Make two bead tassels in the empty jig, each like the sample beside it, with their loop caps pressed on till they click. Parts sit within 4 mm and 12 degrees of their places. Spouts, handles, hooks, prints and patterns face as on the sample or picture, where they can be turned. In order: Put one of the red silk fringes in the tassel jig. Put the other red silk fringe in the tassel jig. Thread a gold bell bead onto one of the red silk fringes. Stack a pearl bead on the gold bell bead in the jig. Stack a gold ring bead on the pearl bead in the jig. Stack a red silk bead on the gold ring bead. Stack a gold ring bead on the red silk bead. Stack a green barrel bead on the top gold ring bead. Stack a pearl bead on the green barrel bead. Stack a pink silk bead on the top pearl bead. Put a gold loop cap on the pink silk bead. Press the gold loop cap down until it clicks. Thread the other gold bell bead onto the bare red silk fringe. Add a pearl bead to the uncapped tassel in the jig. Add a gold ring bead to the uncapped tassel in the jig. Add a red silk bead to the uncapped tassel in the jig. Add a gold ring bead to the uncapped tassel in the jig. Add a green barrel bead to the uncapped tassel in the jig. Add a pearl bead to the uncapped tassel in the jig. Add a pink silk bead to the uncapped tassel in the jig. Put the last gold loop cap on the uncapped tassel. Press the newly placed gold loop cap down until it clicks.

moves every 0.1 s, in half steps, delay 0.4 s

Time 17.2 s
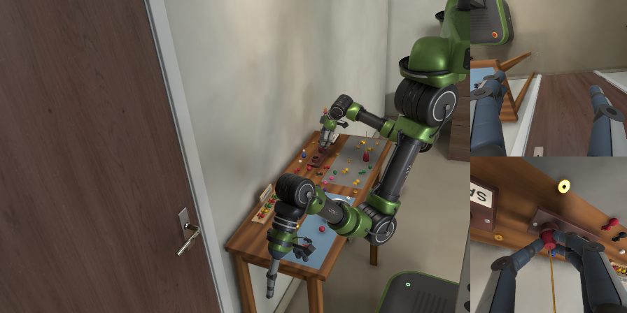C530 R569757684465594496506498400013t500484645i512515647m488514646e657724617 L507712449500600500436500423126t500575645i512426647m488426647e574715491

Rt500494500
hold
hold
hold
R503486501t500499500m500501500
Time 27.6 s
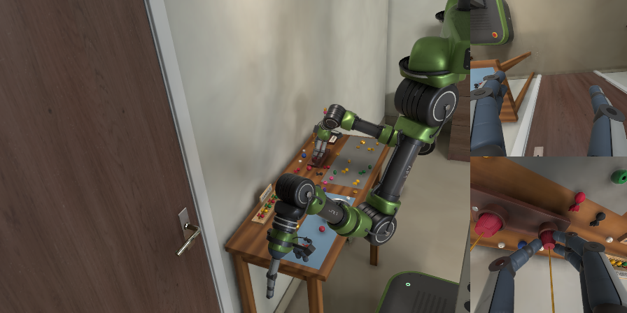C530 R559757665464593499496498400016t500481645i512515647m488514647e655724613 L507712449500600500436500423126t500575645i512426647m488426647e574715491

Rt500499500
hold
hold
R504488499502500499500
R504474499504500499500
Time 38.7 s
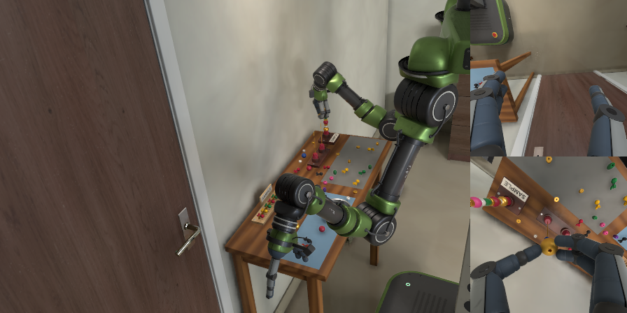C530 R569721683500600499521499402018t500482629i512516631m488517630e633714629 L507712449500600500436500423126t500575645i512426647m488426647e574715491

R505510502
R506522504
R506532506
R506536506
R506530504
R505524502
R505518502
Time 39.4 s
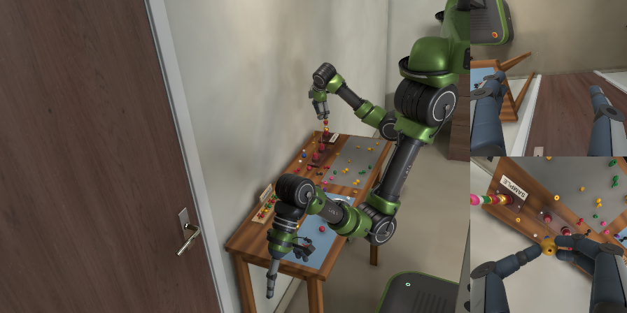C530 R568722683500600499521500402018t500482629i512516631m488517630e634714628 L507712449500600500436500423126t500575645i512426647m488426647e574715491

R504516501
R503516501
R503516501
R503524501
R503536501
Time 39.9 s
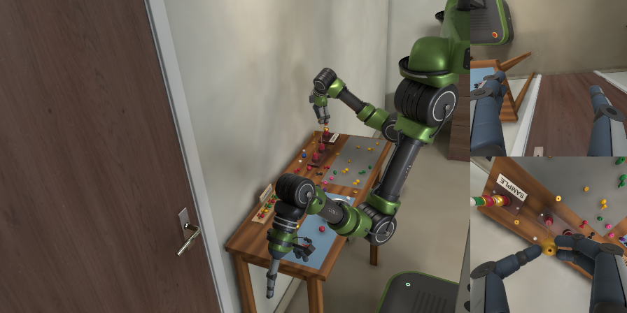C530 R569727683500600499521500402018t500482629i512516631m488517630e636715627 L507712449500600500436500423126t500575645i512426647m488426647e574715491

R503556501
R502572499
R504584499
R504582499
R504568501
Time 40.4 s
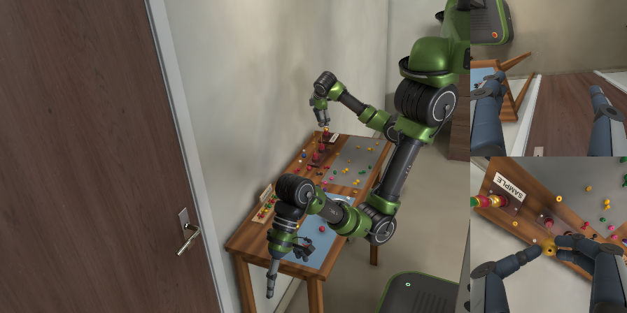C530 R569731684500600499521499402018t500482629i512516631m488517630e638716626 L507712449500600500436500423126t500575645i512426647m488426647e574715491

R503550501t500501500m500498499
R503530501i500499500m500499500
Rt500499500i500501500m500501500
Rt500498500i500503500m500503500
Rt500496500i500504500m500504500
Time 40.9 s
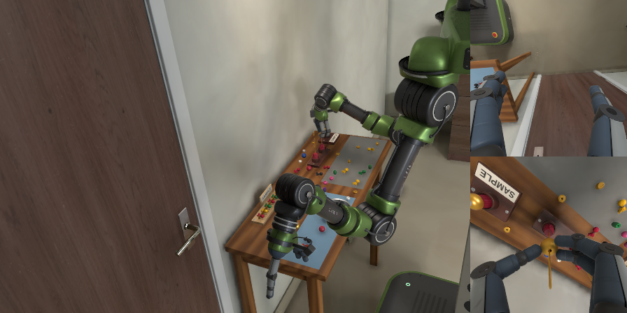C530 R569745684500600499521499402018t500482629i512516631m488517630e642719624 L507712449500600500436500423126t500575645i512426647m488426647e574715491

Rt500493500i500508500m500507500
Rt500493500i500508500m500507500
hold
hold
hold
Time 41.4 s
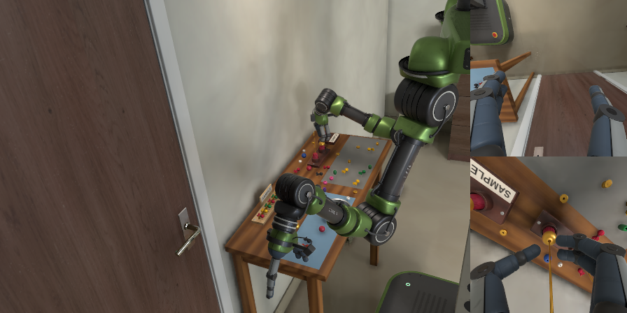C530 R569750684500600499521500402021t500480629i512518631m488519631e643719623 L507712449500600500436500423126t500575645i512426647m488426647e574715491

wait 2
R502486499
R503470501
R503444501
R503420501
R503398501
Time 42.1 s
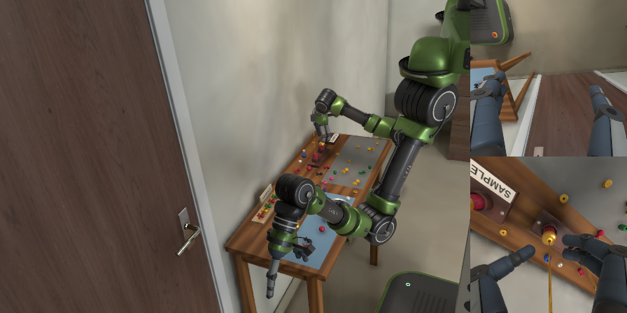C530 R569750684500600499521500402037t500473629i512527631m488526631e643719623 L507712449500600500436500423126t500575645i512426647m488426647e574715491

R500386500t500504500i500495500m500496500
R497396499500502500500t500511500i500488500m500489500
R490420497499504498500t500502499i500498499m500498499
R473460497499510498500t500502500i500498500m500498500
R454500501499516498500t500501500i500499500m500499500
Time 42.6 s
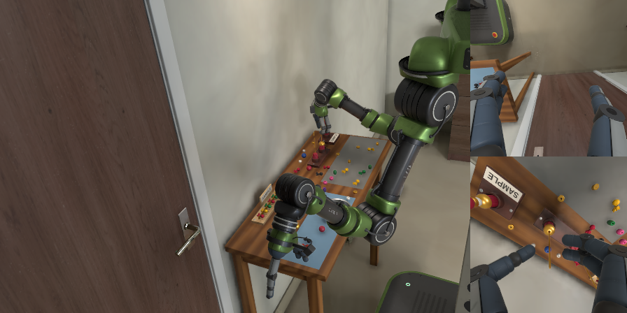C530 R569740684499600500521500402037t500473629i512527631m488526631e640718625 L507712449500600500436500423126t500575645i512426647m488426647e574715491

R436542516499522498500t500504499i500496499m500497499
R429574533500528500500t500502500i500497500m500497500
R434598553502530499500t500500501i500499500m500499500
R443614562502532499500t500501500i500499500m500499500
R454624556503532501500t500503500i500497500m500497500
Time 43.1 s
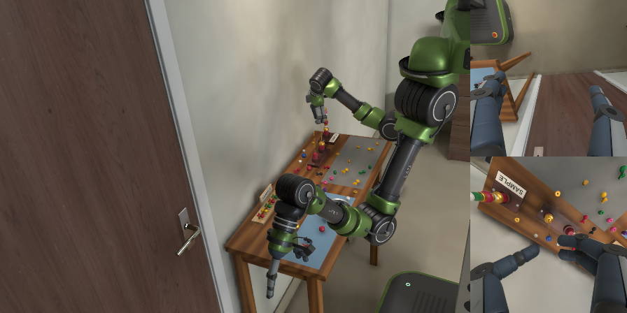C530 R565726683500600500517500402025t500479629i512520631m488521631e633714628 L507712449500600500436500423126t500575645i512426647m488426647e574715491

R464626542501532502500t500501500i500499500m500499500
R474612524501526504500t500502499i500498499m500498499
R484590510501518502500t500501500i500499500m500500501
R492556503t500502500i500498500m500499500
Rt500501500i500499500m500499500
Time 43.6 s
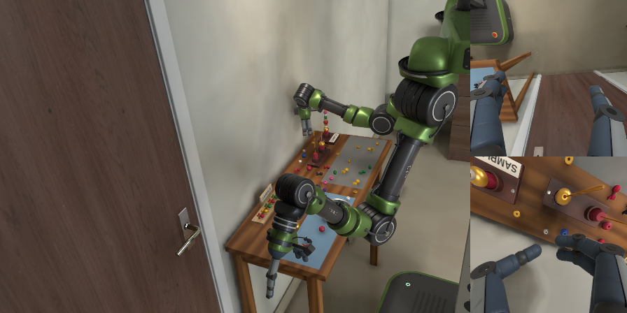C530 R553744692501600499498499400019t500481629i512517630m488518630e625708632 L507712449500600500436500423126t500575645i512426647m488426647e574715491

R502510499
Rt500502499i500499499m500498499
Rt500500501i500500501m500499501
Ri500500501
R503500501m500500501
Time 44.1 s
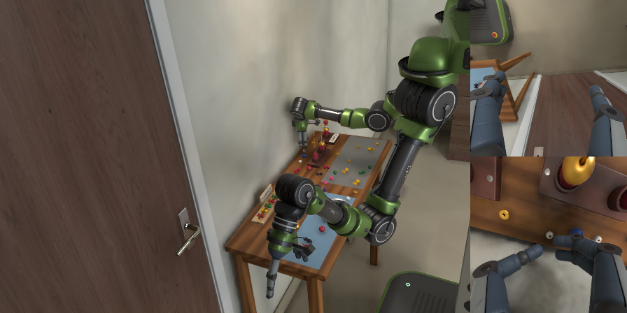C530 R549760694501600499486500401015t500484629i512515630m488516630e621704634 L507712449500600500436500423126t500575645i512426647m488426647e574715491

R503512501
R503526501
R503540501
R504546501
R503542501
R504532501
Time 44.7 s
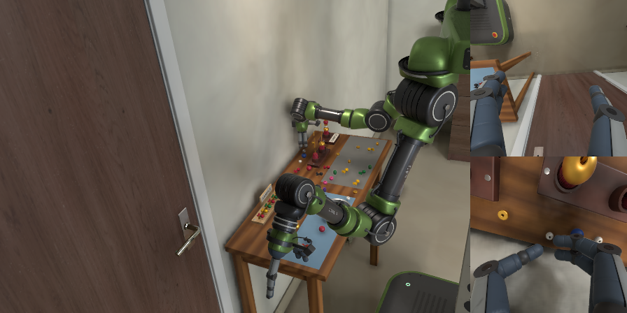C530 R549761694501600500486500401014t500484630i512515631m488515631e621705634 L507712449500600500436500423126t500575645i512426647m488426647e574715491

R503524501
R503518501
hold
hold
hold
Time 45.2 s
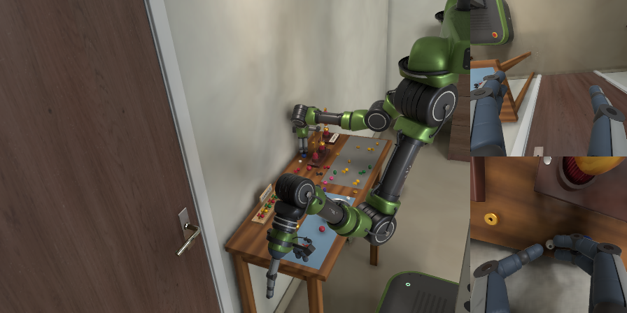C530 R549769695501600500486500401014t500484630i512515631m488515631e621704634 L507712449500600500436500423126t500575645i512426647m488426647e574715491

Rt500504500i500495500m500495500
R504502499
Rt500505500i500495499m500494499
Rt500504501i500494500m500494500
Rt500499501i500499500m500495500
Rt500501499i500499499m500499499
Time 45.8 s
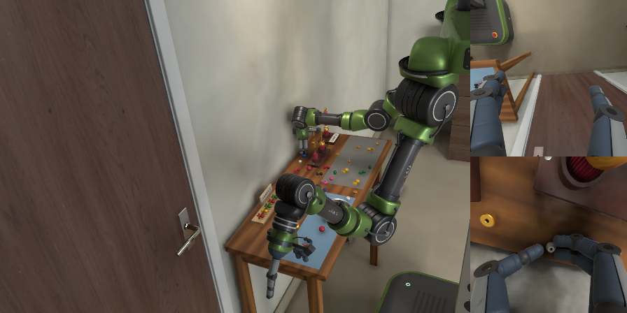C530 R549771695500600500486500401014t500484629i512515631m488515631e620704635 L507712449500600500436500423126t500575645i512426647m488426647e574715491

Rt500502498i500499498
Rt500504498i500497498m500499498
Rt500503499
hold
hold
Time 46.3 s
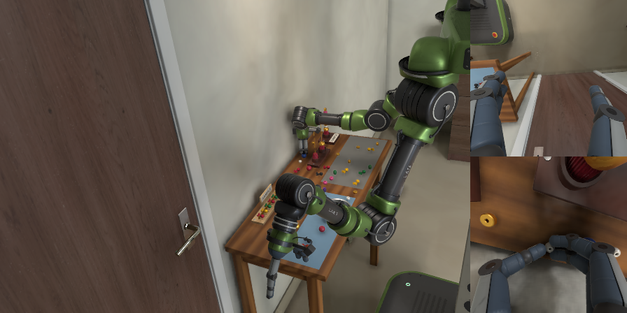C530 R549771695500600500486500401004t500488630i512510631m488508631e621704635 L507712449500600500436500423126t500575645i512426647m488426647e574715491

R502490499
R504474501
R508448504501498502500
R513422506501494502500
R522396507500488500500
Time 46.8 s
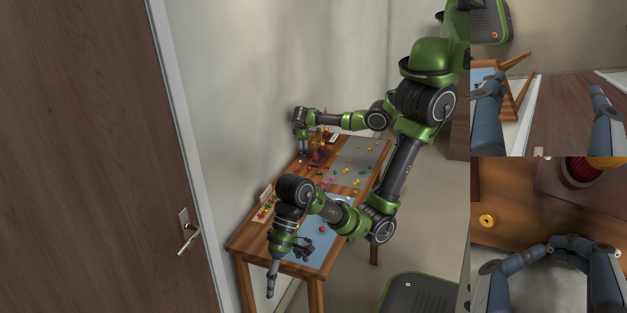C530 R549771695500600500486500401004t500489629i512509630m488509630e621704635 L507712449500600500436500423126t500575645i512426647m488426647e574715491

R527378505500484500500
R533366497500482500500
R533362484500482500500
R537364468500482500500
R543370453499482498500
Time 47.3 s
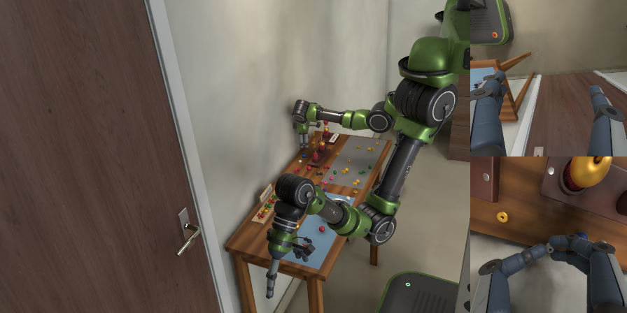C530 R550761695500600500489500401004t500489629i512509630m488509630e623706634 L507712449500600500436500423126t500575645i512426647m488426647e574715491

R555386445497482499500
R565408443497482499500
R568440451498484501500
R561466462498486501500
R543486477
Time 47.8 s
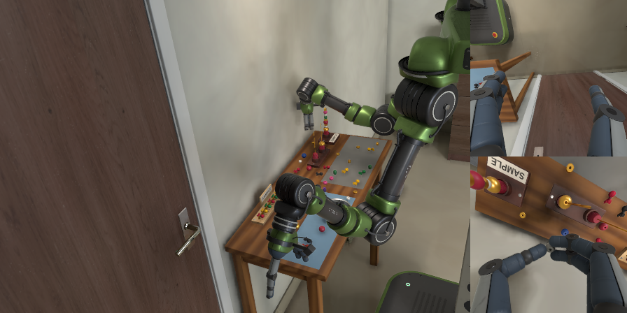C530 R556736692500600500500500400004t500489629i512509630m488509630e626709632 L507712449500600500436500423126t500575645i512426647m488426647e574715491

hold
hold
hold
hold
hold
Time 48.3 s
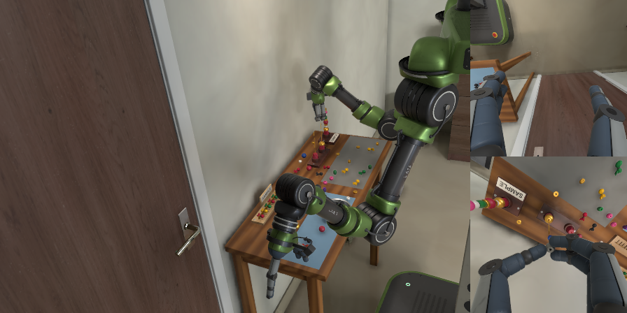C530 R566724684499600500510500401004t500489629i512509630m488509630e633713628 L507712449500600500436500423126t500575645i512426647m488426647e574715491

R505510502
R506520506
R507526508
R507524508
R506520504i500498500m500498500
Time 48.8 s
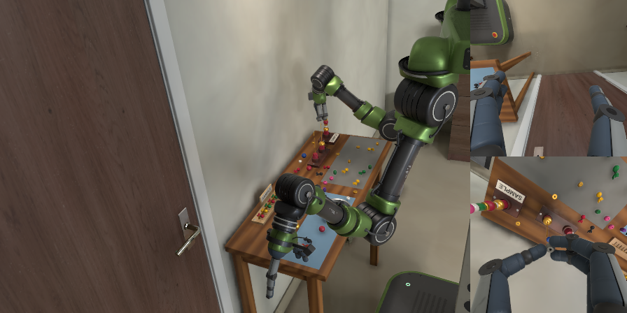C530 R568724683500600499511499401004t500489629i512509630m488509630e633714628 L507712449500600500436500423126t500575645i512426647m488426647e574715491

R505516502
R504514501
R503516501
R503524501
R503536501
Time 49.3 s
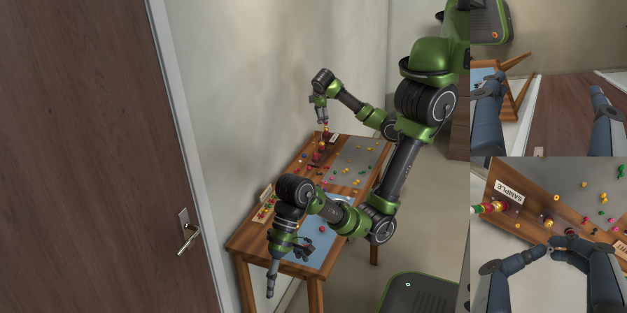C530 R569728684500600499511499401004t500489629i512509631m488509631e635715628 L507712449500600500436500423126t500575645i512426647m488426647e574715491

R503556501
R503572501
R502582499
R504582499
R504570499
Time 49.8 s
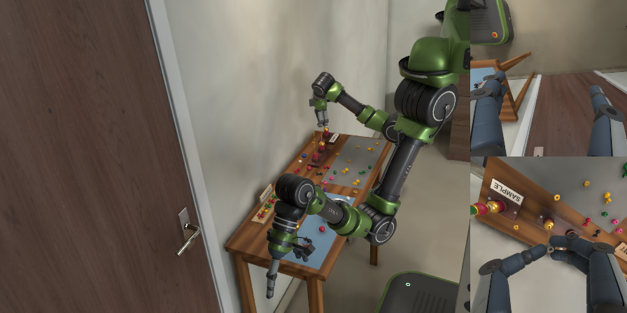C530 R569733684500600499511499401004t500489629i512509631m488509631e636715627 L507712449500600500436500423126t500575645i512426647m488426647e574715491

R503552501i500498499m500499499
Rt500501500i500499500
R503514501t500499500i500501500m500501500
Rt500498500i500502500m500502500
Rt500496500i500504500m500504500
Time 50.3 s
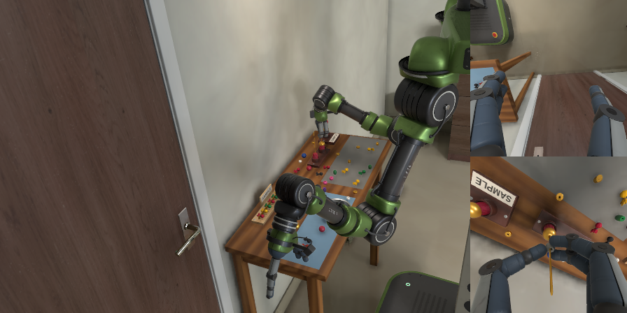C530 R569746684500600499511499401004t500489629i512509631m488509631e641718624 L507712449500600500436500423126t500575645i512426647m488426647e574715491

Rt500495500i500505500m500505500
Rt500493500i500508500m500508500
Rt500495500i500506499
hold
hold
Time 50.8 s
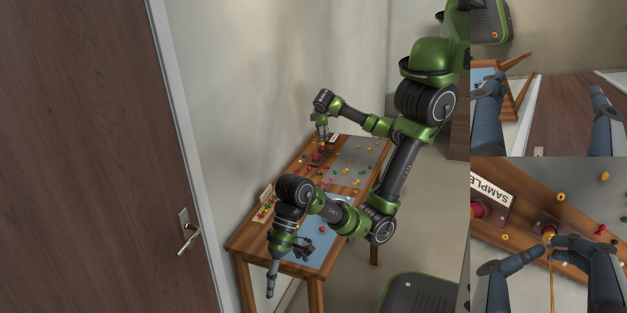C530 R569750684500600499511499401010t500486629i512512632m488512631e642718624 L507712449500600500436500423126t500575645i512426647m488426647e574715491

hold
Rm500500499
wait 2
R502488499
R502474499502500499500
R503448501
R503426501
R503402501
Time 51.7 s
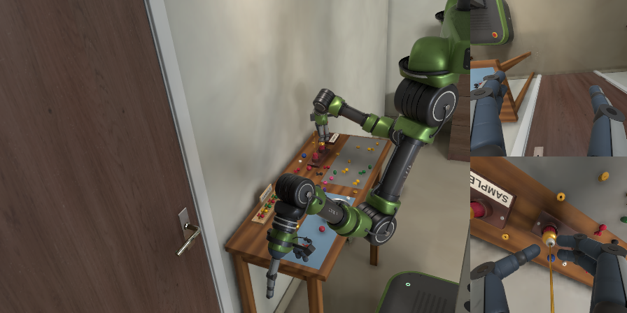C530 R569750684500600499511499401022t500480629i512519631m488519630e642718623 L507712449500600500436500423126t500575645i512426647m488426647e574715491

R504388499
R506394498t500503498i500498499m500498499
R510414499t500501500i500499500m500500501
R524452496t500502500i500498500m500499500
R542490492t500502500i500499500m500499500
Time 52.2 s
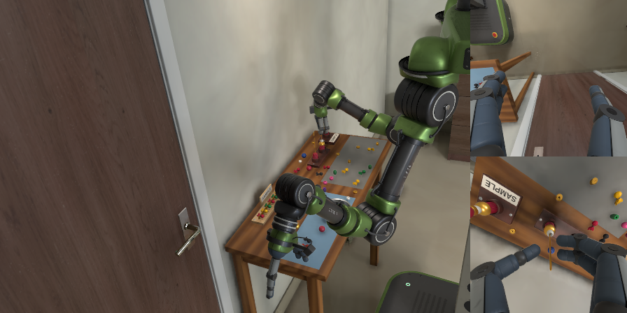C530 R569738684500600500511500401022t500480629i512519631m488519630e639717625 L507712449500600500436500423126t500575645i512426647m488426647e574715491

R559536486t500500501m500499500
R568574483
R565604479
R558624478
R548632479
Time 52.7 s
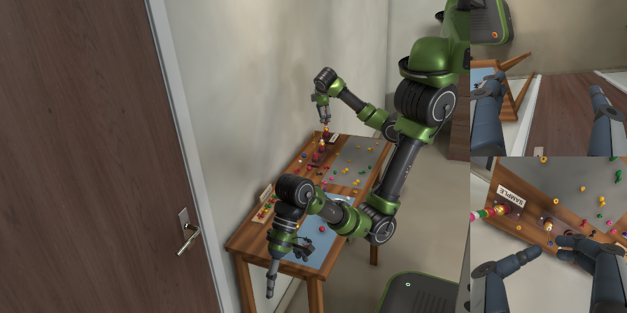C530 R572726683500600500511500401018t500482629i512517630m488518630e636715627 L507712449500600500436500423126t500575645i512426647m488426647e574715491

R540630482
R530610488
R521586493
R511554496
hold
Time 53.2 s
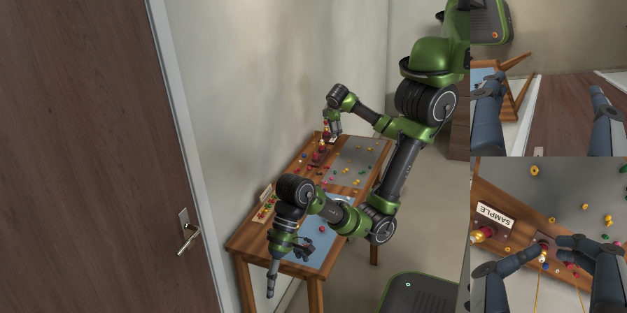C530 R583747679500600500511500401019t500482630i512517630m488517631e651722619 L507712449500600500436500423126t500575645i512426647m488426647e574715491

hold
hold
hold
hold
R503512501
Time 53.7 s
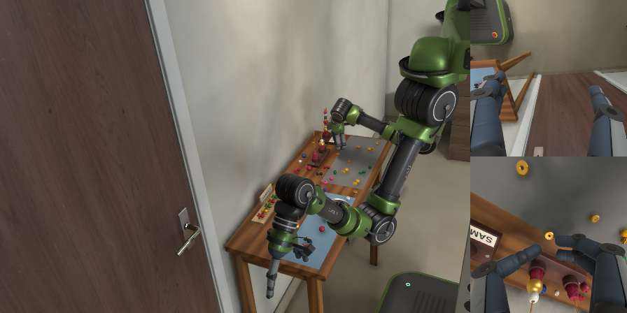C530 R586760678500600500511500401019t500482630i512517630m488517631e658724614 L507712449500600500436500423126t500575645i512426647m488426647e574715491

R503528501
R503542501
R503548501
R503540501
R503532501
R503522501
R503518501
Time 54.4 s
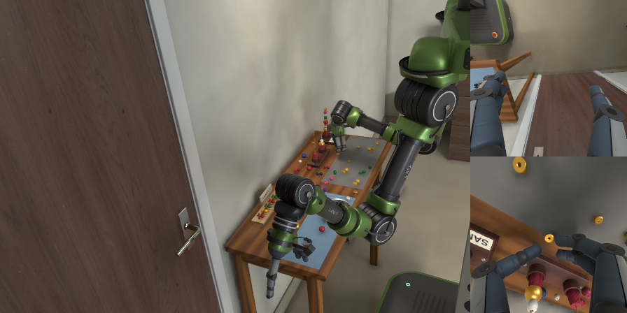C530 R586763678500600500511500401019t500482630i512517630m488517631e659724614 L507712449500600500436500423126t500575645i512426647m488426647e574715491

hold
R502506499
hold
Rt500504500i500496500m500496500
Rt500505500i500495500m500495500
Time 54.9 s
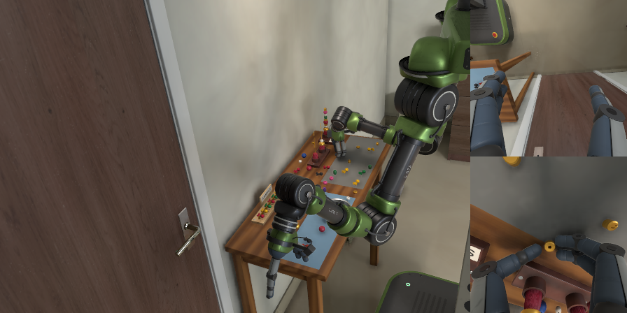C530 R586770678500600500511500401019t500482630i512517630m488517631e659724613 L507712449500600500436500423126t500575645i512426647m488426647e574715491

Rt500505500m500495500
Rt500505500i500495500m500495500
Rt500505500i500495500m500495500
Rt500500501i500499500m500499500
Rt500502498i500499498m500498498
hold
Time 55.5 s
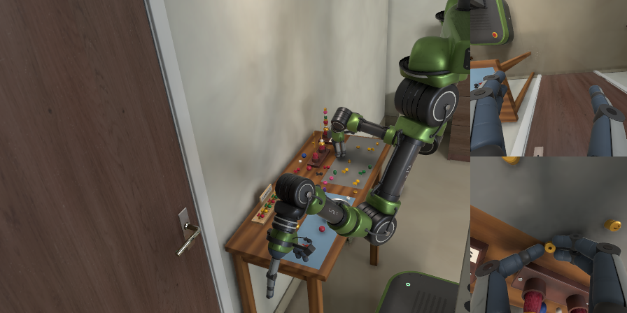C530 R586771678500600500511500401010t500486629i512513630m488513631e659724613 L507712449500600500436500423126t500575645i512426647m488426647e574715491

hold
Ri500498499
hold
hold
R503490501
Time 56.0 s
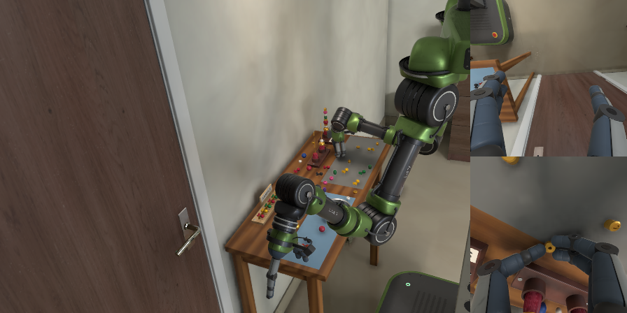C530 R586771678500600500511500401008t500487629i512512631m488512631e659724613 L507712449500600500436500423126t500575645i512426647m488426647e574715491

R503476501
R499452503t500501500m500499499
R494428502
R489402504
R480382505
R476370504
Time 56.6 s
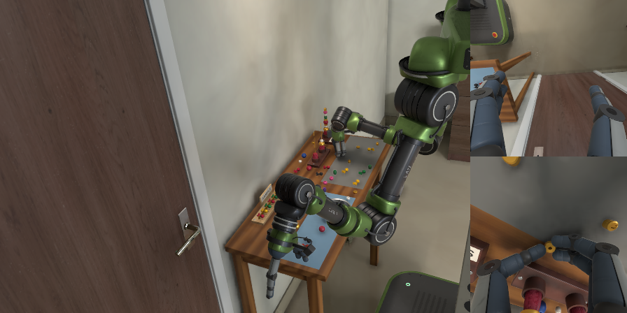C530 R586769678500600500511500401008t500488628i512512630m488512630e659724613 L507712449500600500436500423126t500575645i512426647m488426647e574715491

R473366503498498501500
R470364504
R464368506
R453380512
R445400517
